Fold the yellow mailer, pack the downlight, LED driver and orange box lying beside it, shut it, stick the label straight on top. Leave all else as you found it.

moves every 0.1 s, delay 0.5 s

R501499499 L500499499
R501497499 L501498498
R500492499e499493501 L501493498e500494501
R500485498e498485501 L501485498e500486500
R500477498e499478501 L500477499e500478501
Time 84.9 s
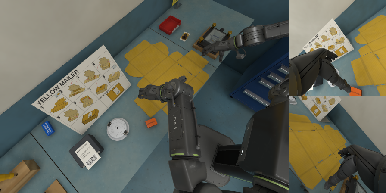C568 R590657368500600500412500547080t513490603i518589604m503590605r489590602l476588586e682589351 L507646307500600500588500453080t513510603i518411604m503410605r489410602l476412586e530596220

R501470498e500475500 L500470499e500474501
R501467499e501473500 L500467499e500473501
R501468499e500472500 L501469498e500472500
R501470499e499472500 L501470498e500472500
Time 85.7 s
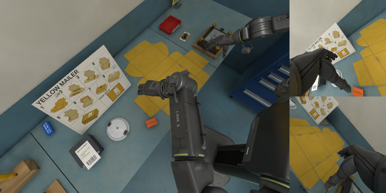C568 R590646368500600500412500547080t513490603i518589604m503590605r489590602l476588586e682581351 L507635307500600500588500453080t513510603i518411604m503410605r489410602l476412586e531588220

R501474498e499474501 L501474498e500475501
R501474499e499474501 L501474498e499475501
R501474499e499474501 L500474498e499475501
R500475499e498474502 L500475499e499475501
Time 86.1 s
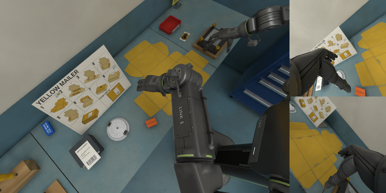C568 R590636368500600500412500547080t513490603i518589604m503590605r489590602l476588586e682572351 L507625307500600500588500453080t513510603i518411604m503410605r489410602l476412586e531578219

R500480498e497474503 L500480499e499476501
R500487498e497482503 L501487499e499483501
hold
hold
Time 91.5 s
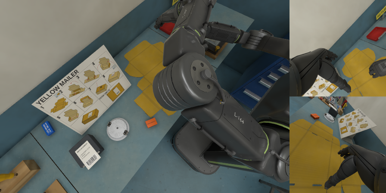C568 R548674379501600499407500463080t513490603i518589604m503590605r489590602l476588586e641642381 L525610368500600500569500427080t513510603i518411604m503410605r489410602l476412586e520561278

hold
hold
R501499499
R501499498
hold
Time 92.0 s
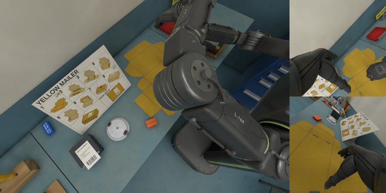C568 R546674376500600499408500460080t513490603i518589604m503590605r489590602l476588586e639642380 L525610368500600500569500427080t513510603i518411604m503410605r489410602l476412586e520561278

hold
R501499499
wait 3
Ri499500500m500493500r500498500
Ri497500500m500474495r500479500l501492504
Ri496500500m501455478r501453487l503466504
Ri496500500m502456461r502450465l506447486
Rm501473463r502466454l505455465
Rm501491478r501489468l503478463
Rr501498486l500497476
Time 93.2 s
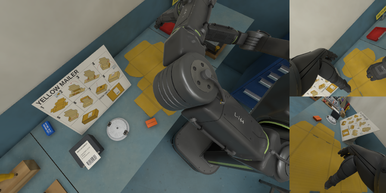C568 R546673376500600499408500460080t513490603i518589604m503588605r489590602l476588586e639642380 L525610368500600500569500427080t513510603i518411604m503410605r489410602l476412586e520561278

Rm500500498r500500496l500500493
Rm500500499l501500498
Rl501500498 L502501499500502500500
Rr500500499 L504505501498506498500e495510504
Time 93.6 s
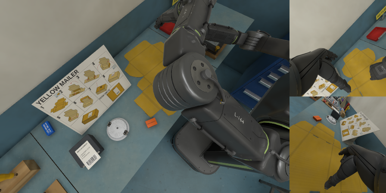C568 R546673376500600499408500460061t513490603i513588604m505538571r491535571l482536575e639642380 L525610368500600500569500427080t513510603i518411604m503410605r489410602l476412586e520561278

L507510504497513497500e490521506
L509515507495521495500e486533508
L509521508495527493500e483544508
L505525508496532492500e481556507
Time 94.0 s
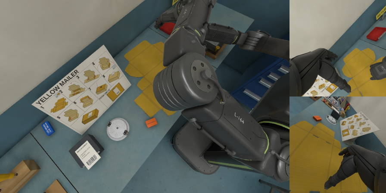C568 R546673376500600499408500460060t513489603i513588604m505537563r492534556l482532552e639642380 L525610368500600500569500427080t513510603i518411604m503410605r489410602l476412586e520561278

L499530507499536491500e480567503
L489535504503538491500e482574500
Re498499500 L477542499507537492500e485580493
L465549492510535494500e490584487
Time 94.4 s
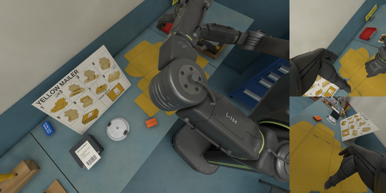C568 R546673376500600499408500460060t513489603i513588604m505537563r492534555l482532550e639642380 L528614370503600495556494417080t513510603i518411604m503410605r489410602l476412586e517566279

L455557485513531496500e495583479
L448565476514527499500e501580474
L445571468515522501500e505573469
L446573461514517503500e509565467
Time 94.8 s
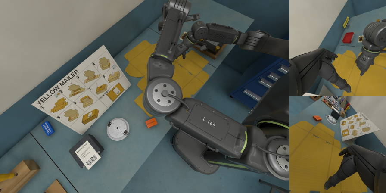C568 R546673376500600499408500460060t513489603i513588604m505537563r492534555l482532550e639642380 L527624373511599491516489402080t513510603i518411604m503410605r489410602l476412586e511586281

R501499499 L451571457512513505500e512556467
L459565457510509506500e512545471
L467555460507507506500e511534475
L477541468505504505500e508523482
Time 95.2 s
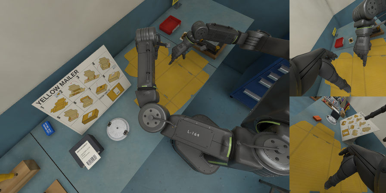C568 R546673376500600499408500460060t513489603i513588604m505537563r492534555l482532550e639642381 L512643368514599501481504402080t513510603i518411604m503410605r489410602l476412586e508614274

L486525479503503504500e506514490
L493512489
hold
hold
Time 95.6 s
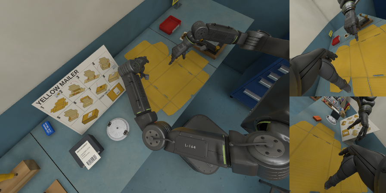C568 R546673376500600500408500460060t513489603i513588604m505537563r492534555l482532550e640642381 L496667355510599513466516407080t513510603i518411604m503410605r489410602l476412586e512634263

L502499500
hold
hold
hold
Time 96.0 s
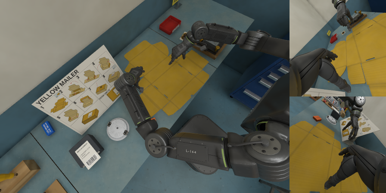C568 R546673376500600500408500460060t513489603i513588604m505537563r492534555l482532550e639642381 L490676348507598517462518409080t513510603i518411604m503410605r489410602l476412586e514640257

hold
L502498499
hold
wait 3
Li499500500m500507500r500502500
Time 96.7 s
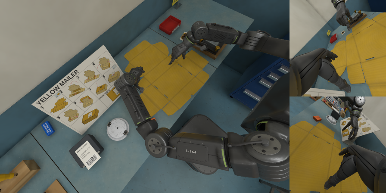C568 R546673376500600499408500460060t513489603i513588604m505537563r492534555l482532550e639642380 L490676348507598516462518409080t513510603i518411604m503410605r489410602l476412586e514640257

Li497500500m500525495r500521501l501508504
Li496500500m501545478r501546487l503534504
Li496500500m502544461r502551465l506553486
Lm501527463r502534454l505545465
Lm501509479r501512467l503523463
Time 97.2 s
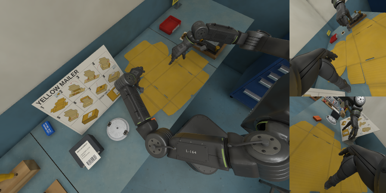C568 R546673376500600499408500460060t513489603i513588604m505537563r492534555l482532550e639642381 L491675348507598516462518409080t513510603i518411604m503411605r489410602l476412586e514640257

Lr501502488l500503478
Lm500500498r500500498l500500493
R501504499 L501503499t500497501i500503501m500500498r500500497l500499496
R501520499 L502517498t500492501i500508499
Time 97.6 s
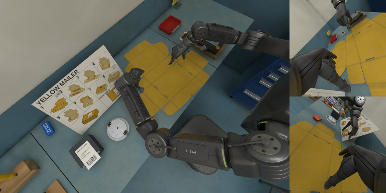C568 R546673376500600499408500460060t513489603i513588604m505537563r492534555l482532550e639642381 L491675348507598516462518409062t513510603i514412604m504459577r491461580l481457584e514640257

R501537498 L502533498t500489497i500512493r500500498
R501549499 L502543498t500489493i500512489
R502551499501500500500 L501542499t500489487i500510487
R502544499 L501529499t500490489i500503494
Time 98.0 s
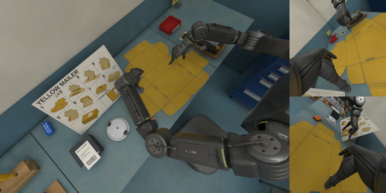C568 R546673376500600499408500460060t513489603i513588604m505537563r492534555l482532550e639642381 L491675348507598516462518409060t513511603i513412604m505463564r492467558l482468553e514640257

R502534499 Lt499495493i500503496
R501523499 Lt500496497
R501517500 Lt500495501i501508498m500500499r500500499l501500499
R501514500 Lt500499499i500501500m500501500r500499500
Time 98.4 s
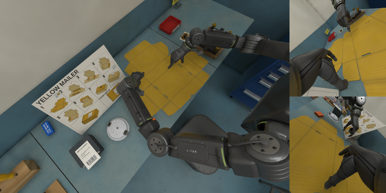C568 R546685376500600499408500460060t513489603i513588604m505537563r492534555l482532550e640645378 L491686347507598516462518409040t513498600i513427597m505463562r492466556l482467551e516643258

R501512500 Lr500499500
R501508499 Lr500500501
hold
Lm500499500
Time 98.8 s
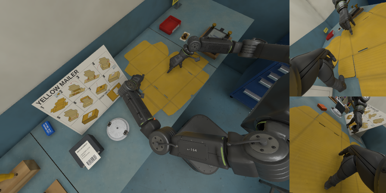C568 R546697376500600500408500460060t513489603i513588604m505537563r492534555l482532550e640649375 L491692347507598516462518409029t513490591i513432591m505463562r492466556l482467551e518645259

Ri501502500
Rt501502501
hold
hold
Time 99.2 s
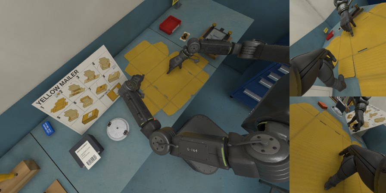C568 R546699376499600500408500460061t512488603i512588604m505537563r492534555l482532550e639650374 L491691347507598516462518409028t513489590i513433591m505464562r492466556l483467550e518645259

Rt501503501i501502500
L499500501
hold
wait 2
Rt501504501 L501502500
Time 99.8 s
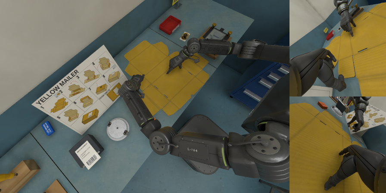C568 R546699376499600500408499460061t512488603i513589604m505537563r492534555l482532550e639650374 L491692347507598516462518409028t513489590i513433591m505463562r492466556l483467550e518645259

R501508499 L501511500
R501510499 L501521500
L501525500
Rt501505502 L501523501
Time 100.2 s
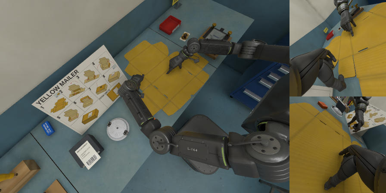C568 R546699376500600500408500460061t513488603i513589604m505537563r492534555l482532550e639650374 L491692347507598516462518409028t513489590i513433591m505463562r492466556l483467550e518645260

R502510500t501506502 L501517501
L501512502
Rt501506502i501503499 L502507503
L503504504
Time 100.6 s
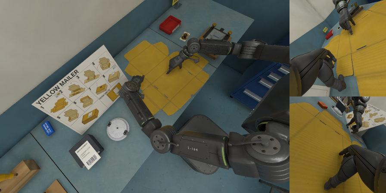C568 R546699376499600500408500460062t513488602i513588604m505537563r492534555l482532550e639650374 L491696347507598516462518409028t513489590i513433591m505463562r492466556l483467550e519646261

Rt501506502 L505504505
Rt501506502 L505503505
L504502504t501500500
L503501503
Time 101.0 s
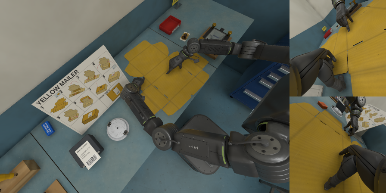C568 R546699376500600500408500460062t513488603i513589604m505537563r492534555l482532550e639650374 L491701348507598517462518409028t513489590i513433591m505463562r492466556l483467550e521647263

Rt501507502 L503498503
Ri501501500 L504494503t502499500
L505488504t503499500
L505484505t503498499
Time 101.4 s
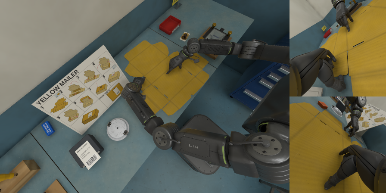C568 R546699376500600500408500460061t512489603i513590604m505537563r492534555l482532550e639650374 L492701349506599516462517409029t512489590i513433591m505463562r492466556l483467550e521647264

L506483506t504497499
Rt501508502 L507483507
L509483508t505496498
Ri500501499 L511484509t505495498
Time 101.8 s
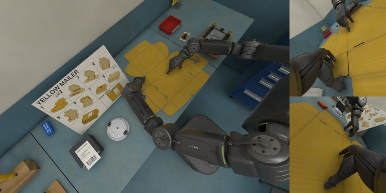C568 R546699376500600500408500460062t513488603i513589604m505537563r492534555l482532550e639650374 L493700349506599516462517409030t511491591i513433591m505463562r492466556l483467550e521647264

Rt501509502 L512486510
L511488510t505494498
Rt501510503 L504491503504499497500
L495497495509499496500t505495498
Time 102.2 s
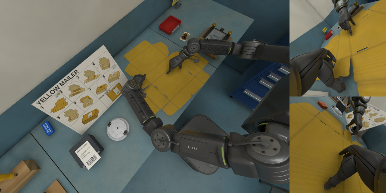C568 R546699376499600500408500460062t513488603i513589604m505537563r492534555l482532550e639650374 L493695350506599516462517409031t511492592i513433591m505463562r492466556l483467550e520647262

Rt502509502 L486514487510499495500
Rt501507501 L482528482509500496500t503499499
Ri500499501 L486533486506500497500t499503501
Rt500505501i500497501 L493530493t497504501
